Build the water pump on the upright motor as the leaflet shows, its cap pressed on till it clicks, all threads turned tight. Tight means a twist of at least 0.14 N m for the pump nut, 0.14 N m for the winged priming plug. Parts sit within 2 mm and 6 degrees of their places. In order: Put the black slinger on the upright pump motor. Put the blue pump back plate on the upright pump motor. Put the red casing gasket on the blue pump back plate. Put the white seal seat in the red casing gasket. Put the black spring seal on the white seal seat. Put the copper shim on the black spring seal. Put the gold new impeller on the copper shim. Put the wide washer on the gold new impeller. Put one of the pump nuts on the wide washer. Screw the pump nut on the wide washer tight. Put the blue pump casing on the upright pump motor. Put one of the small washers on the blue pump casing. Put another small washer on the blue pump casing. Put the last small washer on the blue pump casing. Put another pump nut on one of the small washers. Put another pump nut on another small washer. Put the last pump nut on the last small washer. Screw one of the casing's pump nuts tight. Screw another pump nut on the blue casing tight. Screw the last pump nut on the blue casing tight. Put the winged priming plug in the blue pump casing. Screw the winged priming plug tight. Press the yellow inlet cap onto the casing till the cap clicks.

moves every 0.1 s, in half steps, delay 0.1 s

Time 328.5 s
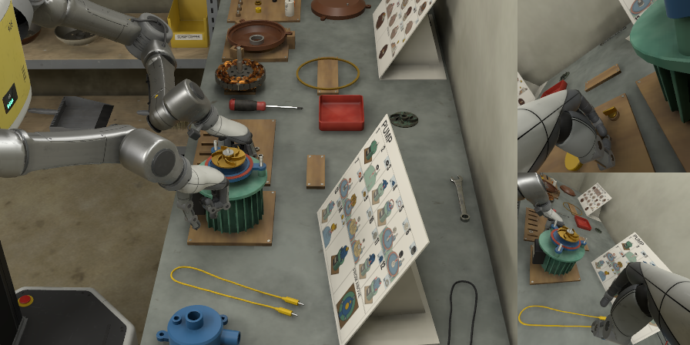C536 R461757564500600500575500566013t515530634i516571635m507547581r489543572e371675507 L471811679500600500402500481000t518460623i519438624m507453572r489456564e412760757

L498486502
L498480502m500500497r500499498
L498478502
L500470500t500493497m500499498r500499499
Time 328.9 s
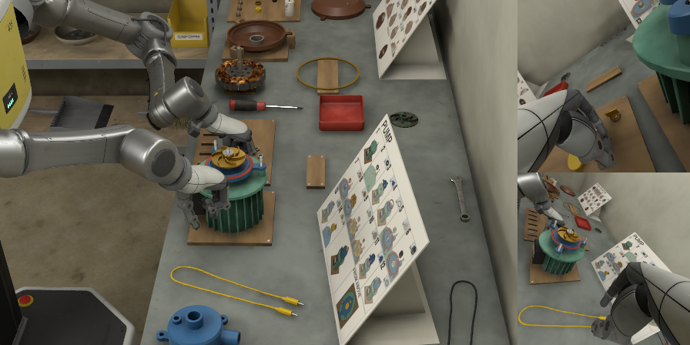C536 R461757564500600500575500566013t515530634i516571635m507547581r489543572e371675507 L471808679500600500402500481000t518460623i519438624m507453569r489455561e412759758

L500462500
L498456498500504500500
L498450492500508500500e520472504
L498432486500516500500e526460506
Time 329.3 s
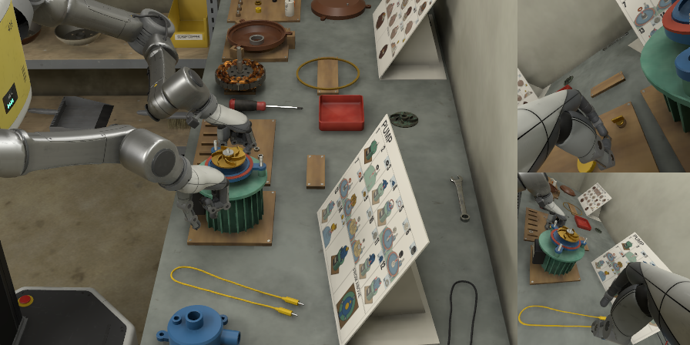C536 R461757564500600500575500566013t515530634i516571635m507547581r489543572e371675507 L471799678500600500401500484000t518460623i519438624m507452568r489454561e415755758

L498414480500524500500e530450504
L498400476500528500500e530444506
L498394472500530502500e534438501
L498394470500532502500e534436497
